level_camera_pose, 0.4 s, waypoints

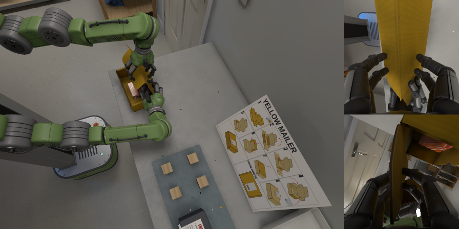R -85 719 439, -22 24 95, -85 43 -30, 0, tips 18 -6 146, 18 6 146, -18 6 146, -18 -6 146. L -130 698 483, -20 98 -8, 90 21 37, 59, tips 18 37 146, 18 -38 147, -18 -37 147, -18 37 147. Base. Camera 885, 2 93 37, 100 -3 0
R479680360478524595415543470000t500500500i500500500m500500500r500500500 L467675371480598492590521537059t500500500i500500500m500500500r500500500 B500500500

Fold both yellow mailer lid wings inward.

R479680359479525595415543470003t500496500i500504500m500503500r500497500 L468675371481598493591521537054i500504500m500501500
